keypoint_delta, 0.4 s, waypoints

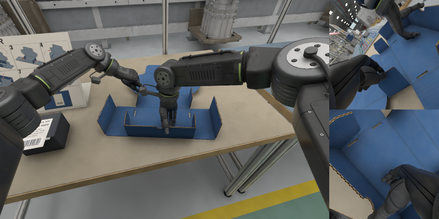R 3 436 342, 5 74 -67, -7 67 74, 73, tips 11 -12 102, 17 72 106, 3 74 105, -11 73 102, -23 75 92. L -125 400 514, 13 98 12, -99 14 -4, 0, tips 14 -53 99, 13 -62 105, 5 -40 56, -9 -35 47, -18 -35 43. Base. Head 0 45. Camera 472, 0 70 71, 100 0 0

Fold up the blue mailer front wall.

R500513499500511511503491490t503519504i501503500m500501500r500500500l500500500 L496511419506480570505479568t501491495i502517494m500502499r500500500l501501500 B500500500
